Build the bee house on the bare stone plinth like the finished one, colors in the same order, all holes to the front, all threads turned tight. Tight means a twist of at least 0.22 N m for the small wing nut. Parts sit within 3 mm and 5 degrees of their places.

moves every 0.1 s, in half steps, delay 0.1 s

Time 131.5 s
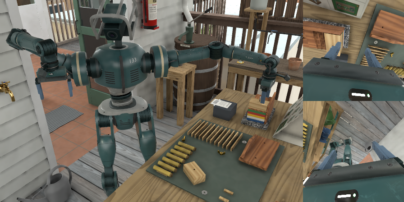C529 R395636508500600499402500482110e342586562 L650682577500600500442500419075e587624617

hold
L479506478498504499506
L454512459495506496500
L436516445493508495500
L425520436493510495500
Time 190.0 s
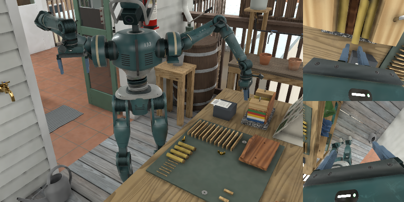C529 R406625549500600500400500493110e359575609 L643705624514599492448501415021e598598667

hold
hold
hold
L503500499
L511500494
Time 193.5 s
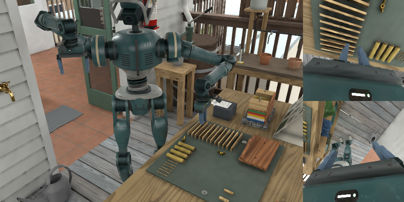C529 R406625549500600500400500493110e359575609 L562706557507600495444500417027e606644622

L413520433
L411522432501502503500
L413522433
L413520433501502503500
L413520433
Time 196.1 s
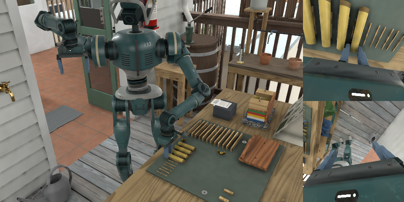C529 R406625549500600500400500493110e359575609 L516731522503600498441500419020e562670580

hold
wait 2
L500476500
L503450503
L523436518
L544438536
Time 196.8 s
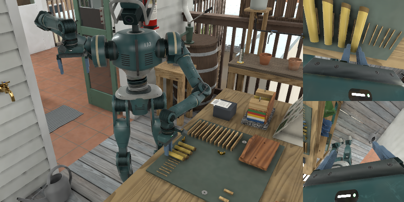C529 R406625549500600500400500493110e359575609 L516726522503600498441500419019e564669580

L564446549502498501500
L576456558
L582462563
L581466564
L581466564501498498500
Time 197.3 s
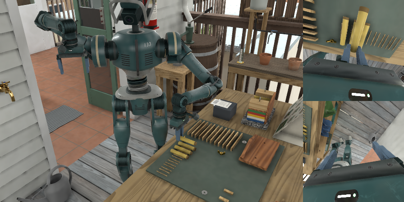C529 R406625549500600500400500493110e359576609 L533712535502600498442500419019e583663591

L581468564
L583468565502498501500
L582468563502498501500
L584470563
L581472564
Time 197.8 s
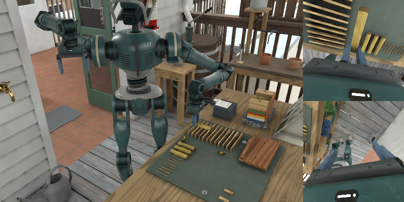C529 R406625549500600500400500493110e359576609 L555703552503600498443500418019e601651612

L581474564
L583474565500498500500
L581474564
L584476563
L585478566503498499500
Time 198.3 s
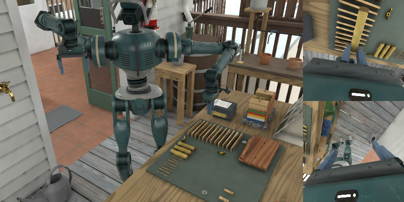C529 R406625549500600500400500493110e359576609 L577695570502600498444500417019e610624636

L585478566e475404565
L585480566e469420563
L585482566500498500500e467434558
L585482566
L584484563502498501500
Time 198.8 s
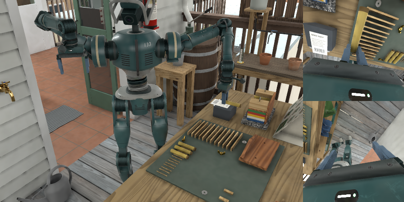C529 R406625549500600500400500493110e359575609 L601690587503600499446500416019e603599654

L586486564
L585488566
L585488566501498498500
L585490566e488504530
L585492566e491510527
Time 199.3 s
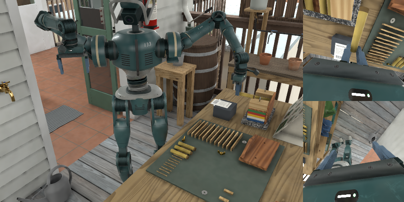C529 R406625549500600500400500493110e359575609 L624686605502600499447500415019e596591664

L585494566
L582496563500498500500
L574500557
L554518542
L534534527
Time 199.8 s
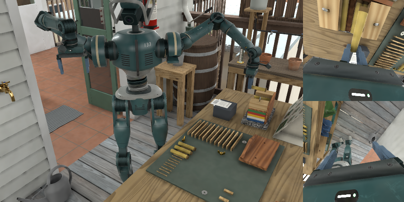C529 R406625549500600500400500493110e359576609 L646684622502600499448500414019e596595668

L515544511
L506544502
L499528497
hold
hold
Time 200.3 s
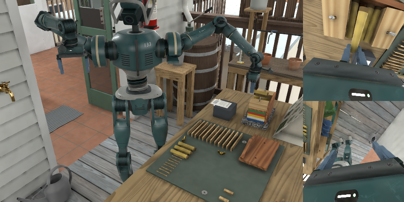C529 R406625549500600500400500493110e359576609 L651694626502600499448501415019e599600666

hold
L500500500
hold
L500512500
L500532500
L500544500
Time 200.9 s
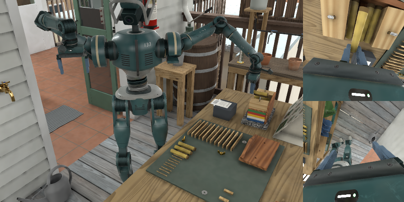C529 R406625549500600500400500493110e359576609 L650696625503600499448501415019e599600665

L502542501498500499500
L500534500
L500526500
L501518498500500500510
hold
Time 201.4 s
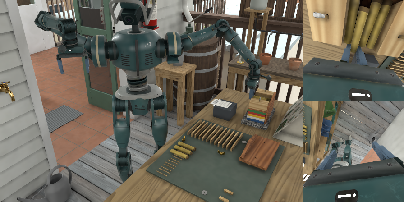C529 R406625549500600500400500493110e359576609 L650705626503600498448500415019e602604662

hold
hold
L494500504497500497500e494498515
L485498509494500489500
L481496514491500485500
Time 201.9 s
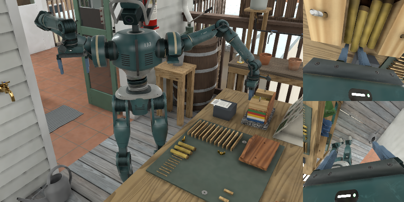C529 R406625549500600500400500493110e359576609 L650706626505600497448500415029e602604663

L479494515491500485500
L484496508494500489500
hold
hold
L500500500
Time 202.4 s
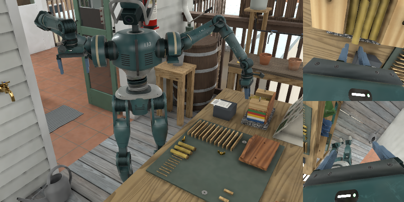C529 R406625549500600500400500493110e359575609 L646705628514599492448500415029e597598668

L500500500499500502471
hold
L500500500500500500500
hold
hold
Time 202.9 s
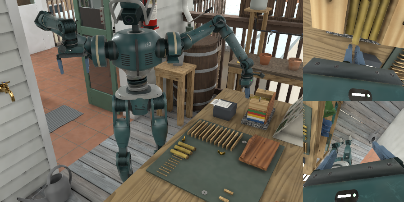C529 R406625549500600500400500493110e359575609 L646705628514599492448500415005e597599668

hold
L506500496
L516500492
L523500486
L527498483
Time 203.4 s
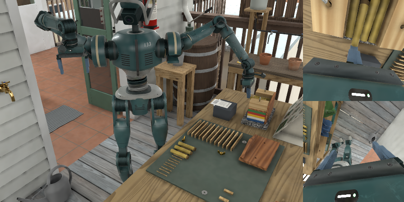C529 R406625549500600500400500493110e359575609 L648705627514599492448500415000e598600668

L521498487
hold
hold
hold
hold
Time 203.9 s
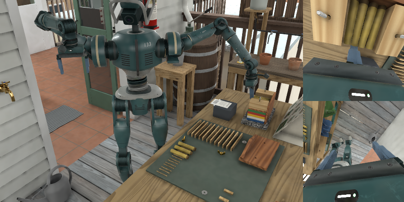C529 R406625549500600500400500493110e359575609 L651705625514599492448500415000e600602666

hold
hold
L493474506500500500527
L485446509
L477422503
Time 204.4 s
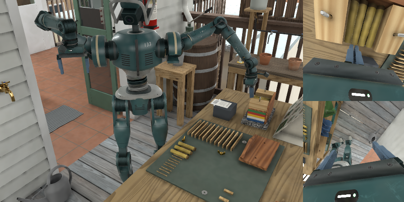C529 R406625549500600500400499493110e359575609 L651701626514599492448500415008e599600667

L468416489e465456527
L447448465e476464510
L428490444502502501500e493472486
L415514434501502503500
L413522433501502503500
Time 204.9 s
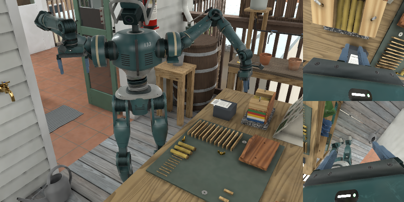C529 R406625549500600500400500493110e359575609 L637688617514599492447501415027e592590670

L414522436501502503500
L413522433501502503500
L415522434500500504500e525518465
L416522437500500504500e529530462
L417520435e531540461
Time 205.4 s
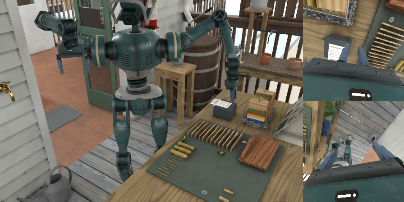C529 R406625549500600500400500493110e359575609 L613694600511599493446500416027e597589659

L415520434501502503500
L413522433
L416522437501500503500
L415522434501500503500
L417520435501502503500
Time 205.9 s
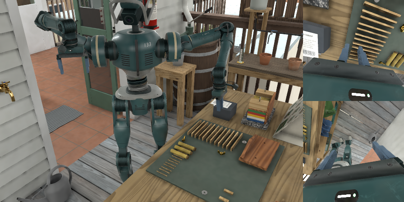C529 R406625549500600500400500493110e359576609 L590700582509599494445500416027e606604647

L415522434
L415522434501502503500
L415522434
L415522434501500503500
L413522433501502503500e461600412
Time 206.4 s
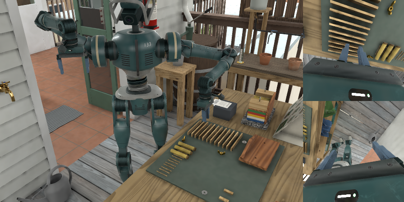C529 R406625549500600499400500493110e359576609 L567706564507600496444500417027e608637629

L414520436501502503500
L414520436
L413522433501502503500
L413522433
L413522433501502503500
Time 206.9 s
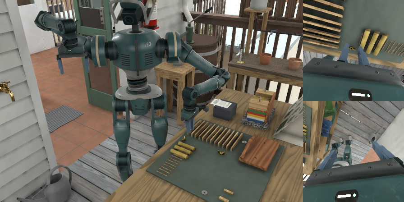C529 R406625549500600499400500493110e359575609 L544712547505600497443501418027e594660605

L416520437
L421520441501502503500
L433516448
L451512462
L474506480
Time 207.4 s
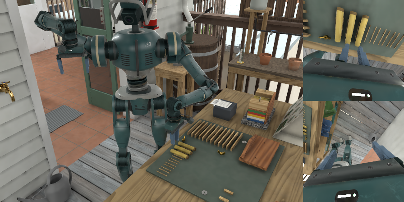C529 R406625549500600500400500493110e359575609 L523717531504600499442501419027e574668587

L492502494499500502500
hold
hold
L502520501
L502540501
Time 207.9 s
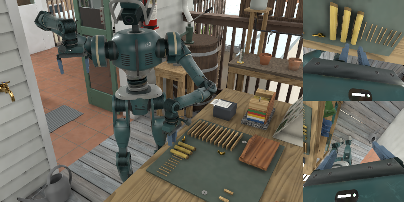C529 R406625549500600500400500493110e359575609 L521718529503600498442500419027e571668584

L502546501
L500540500
L500538500
L500534500
L500518500
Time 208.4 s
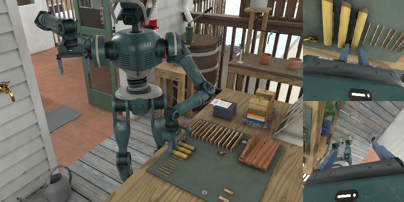C529 R406625549500600500400500493110e359576609 L522729530503600499442500419027e570671586

L500506500
L500500500
L500500500500502500473
hold
hold
hold
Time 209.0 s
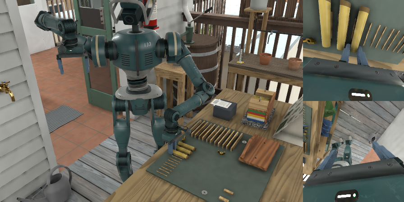C529 R406625549500600500400500493110e359576609 L521731530503600498441500419020e570672587

hold
hold
L500474500
L506448502
L527436518500498500500
L552440537500498500500
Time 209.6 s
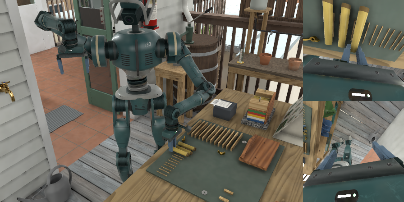C529 R406625549500600500400500493110e359576609 L522726530503600498441500419019e571670586

L570450551
L581462560
L587466562502498501500
L588466563
L587468562
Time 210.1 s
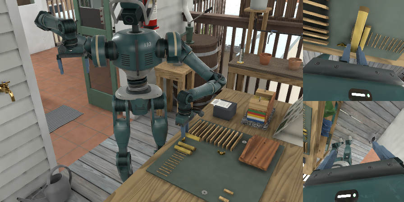C529 R406625549500600500400500493110e359576609 L541712543503600498442500418019e590663600

L588468563500498500500
L587470562
L588470563
L587472562503498499500
L587472562
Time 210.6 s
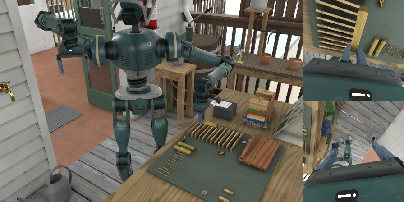C529 R406625549500600500400500493110e359576609 L565704560502600497443499418019e606644623

L588474563
L590472564500498500500
L588474563e484380565
L588476563e474398561
L590476564500498500500
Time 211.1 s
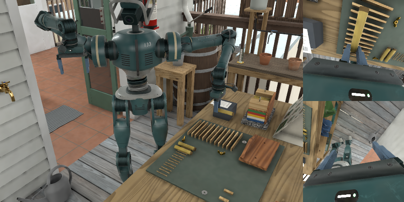C529 R406625549500600500400500493110e359575609 L588696577502600498445500417019e608611643

L592476565
L588478563503498499500
L588480565503498499500
L590480566
L590480566500498500500
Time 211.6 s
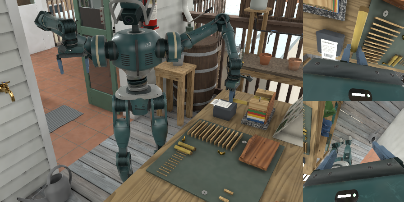C529 R406625549500600500400500493110e359576609 L613690594502600499447500416019e600593656

L590482564e486498533
L590484566e492508529
L586486564503498499500
L581490560
L561510545
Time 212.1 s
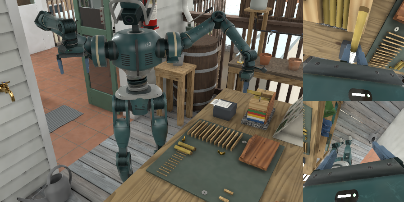C529 R406625549500600499400500493110e359575609 L637685612502600499448500415019e597592664

L539530527500500500500
L519544512
L507544503
L500528500
hold
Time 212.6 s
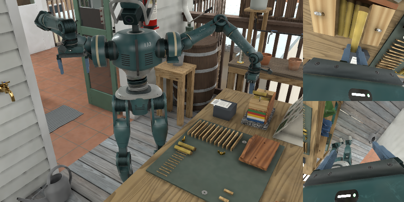C529 R406625549500600500400500493110e359576609 L647693619502600499448500414019e599597663

hold
L500500500
L500504500
L500520500
L498536499498500499500
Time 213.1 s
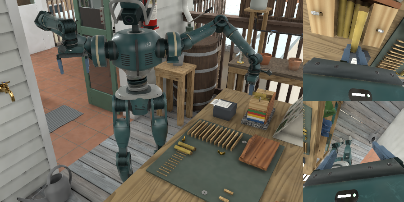C529 R406625549500600500400500493110e359575609 L646694619502600499448500414019e600597662

L498538499
L500530500499500497510
hold
L500504500
hold
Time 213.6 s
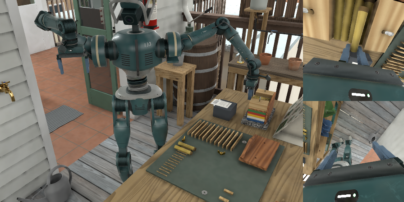C529 R406625549500600500400500493110e359575609 L646702619504600498448500414027e602600660

L498500499
L491498507496500494500
L482496512492500488500
L479494515491500485500e478474527
L480496511493500486500
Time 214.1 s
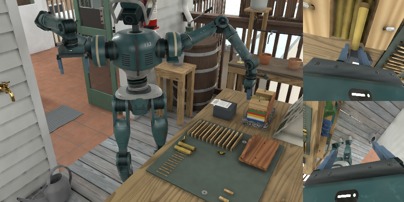C529 R406625549500600500400500493110e359575609 L644702620508600495448500414029e600597662

L490498504495500491500
hold
L500500500
L500500500499500502471
hold
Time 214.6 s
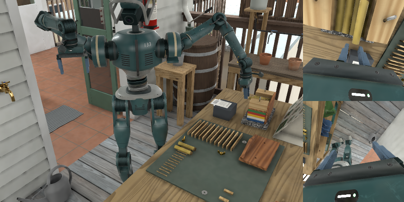C529 R406625549500600500400500493110e359576609 L642701621515599492448500414029e597594665

L500500500
hold
hold
hold
hold
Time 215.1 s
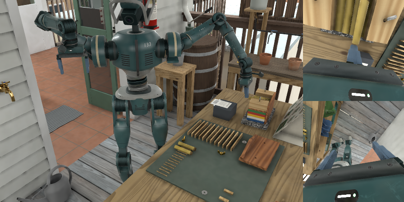C529 R406625549500600500400500493110e359576609 L642701622514599491448500414000e597594665

L511500494
L521500487
L526498485
L523498486
L515500491
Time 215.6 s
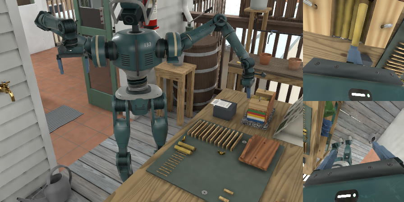C529 R406625549500600500400500493110e359576609 L645701619514599491448500414000e598596664

hold
hold
hold
L491472505501502498527
L482444508
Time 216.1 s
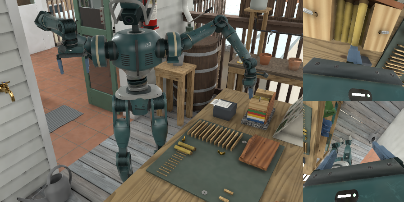C529 R406625549500600500400500493110e359576609 L647701618514599491448500414000e599598663

L465432496
L447444478502500501500
L428478459503502503500e488470493
L414510447e503486477
L408526440501502503500e512494466
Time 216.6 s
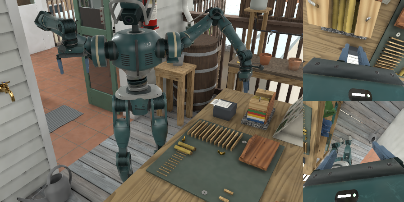C529 R406625549500600500400500493110e359576609 L636688614514599492447501415027e593587666

L408526440501502503500
L409526438500502504500
L409526438502500505500
L409526438
L410526441501502503500
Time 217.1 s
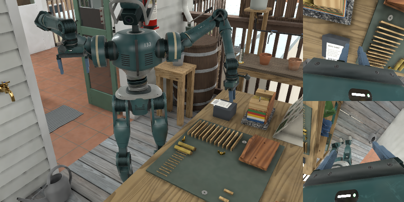C529 R406625549500600500400500493110e359576609 L611695598511599494446501416027e598588655

L411526439501502503500
L410524436501502503500
L410524436
L412524437501500503500
L412524435500500504500
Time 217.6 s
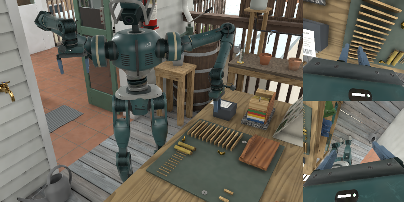C529 R406625549500600500400500493110e359576609 L586702581509599495444501417027e608608643

L412524435500502504500
L410524434501502503500e480644422
L409524434501502503500
L410522434501502503500
L410524434
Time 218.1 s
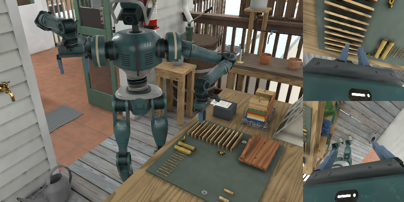C529 R406625549500600499400500493110e359575609 L562708564506600496443501418027e606646624

L410524434501502503500
L409524432501502503500
L413522433501502503500
L416520437501502503500
L429518446
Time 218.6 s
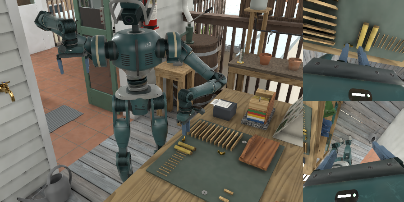C529 R406625549500600500400500493110e359576609 L538715546505600498442501419027e588666601

L449514461499500502500
L474506480
hold
L500500500
hold
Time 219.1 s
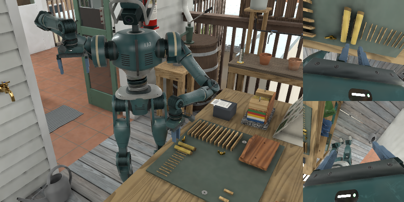C529 R406625549500600500400500493110e359576609 L527718537503600499442501419027e577670591

L500504500
L500520500
L500538500501502503500
L500544500
L503542499
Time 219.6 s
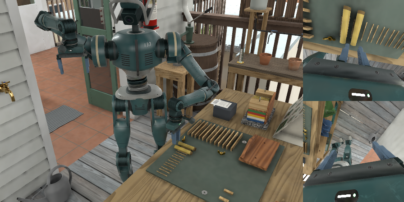C529 R406625549500600500400500493110e359576609 L527722537503600499441500419027e577671592

L500538500
L500534500
L500520500
L500506500
hold
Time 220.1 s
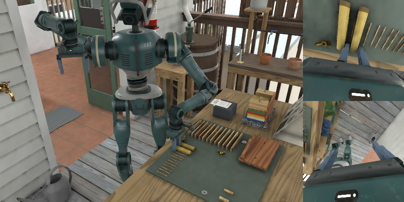C529 R406625549500600500400500493110e359576609 L527731537502600499441500419027e576674594

L500500500500500500473
hold
hold
hold
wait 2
L500474500
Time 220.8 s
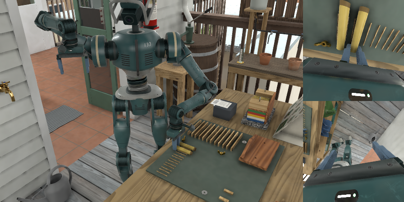C529 R406625549500600500400500493110e359576609 L527731537502600499441500419019e575674594

L503448503
L525436519
L552440537500498500500
L573448552
L583458561
